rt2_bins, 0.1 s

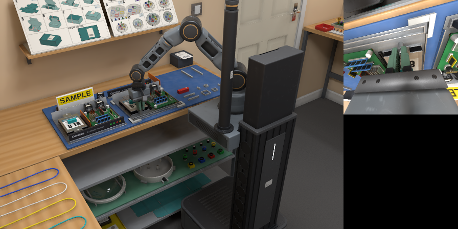R 354 369 925, 0 0 -100, 5 100 0, 7. Base. Camera -1029 1065 1810, 72 -46 -52, -55 -83 -2

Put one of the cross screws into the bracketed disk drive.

0 128 128 128 128 128 83 255 128 128 128
